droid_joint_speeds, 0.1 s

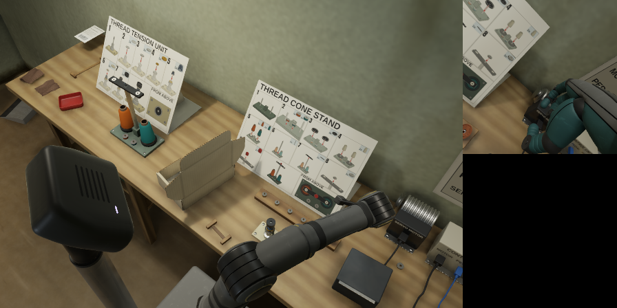R joints 60 7 37 97 15 44 -28, 503 -149 209, 2 4 -100, 100 -7 2, 18, tips 13 18 91, 14 61 92, 5 37 63. Torso joints 469. Base. Camera -133 -194 1108, 49 39 -78, 62 -78 0

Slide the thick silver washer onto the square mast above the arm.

[0.05, 0.65, -0.14, -0.29, -0.06, -0.26, -0.29, 0.78, 0.000, 0.000, 0.000, 0.000, 0.000, 0.000, 0.000, 0.000, 0.000, 0.000, 0.000, 0.000, 0.00]
